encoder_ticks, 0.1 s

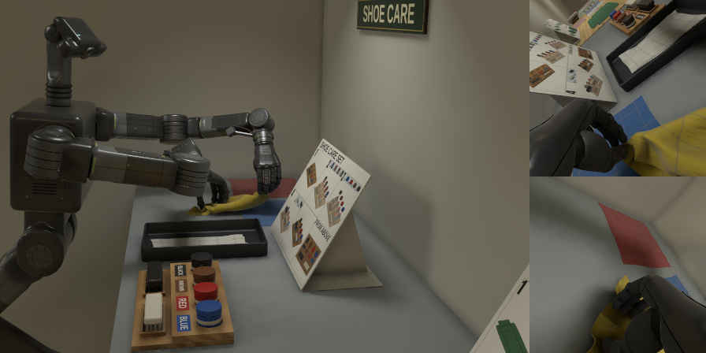R joints 82 -9 -92 85 46 -65 55, 418 237 15, 2 1 -100, 70 71 2, 41, tips 14 19 124, 21 74 125, 4 76 125, -13 74 122, -28 76 109. L joints 82 34 -67 63 107 -82 -64, 578 172 79, 0 -2 -100, 0 100 -2, 1, tips 15 -40 124, 21 -55 125, 4 -57 126, -12 -51 122, -28 -53 109. Torso joints 236. Base. Camera 328 -1640 602, 14 96 -25, 99 -14 0
2983,1951,1003,3010,2576,1313,2678,41,14,19,124,21,74,125,4,76,125,-13,74,122,-28,76,109,2978,2434,1291,2766,3264,1120,1316,1,15,-40,124,21,-55,125,4,-57,126,-12,-51,122,-28,-53,109,236,0,0,2048

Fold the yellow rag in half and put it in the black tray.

2981,1952,1000,3011,2568,1317,2682,0,17,51,115,20,59,122,4,67,123,-13,71,122,-28,73,109,2978,2435,1291,2766,3264,1120,1317,0,15,-41,124,21,-54,125,5,-57,126,-12,-51,122,-28,-53,109,236,0,0,2048
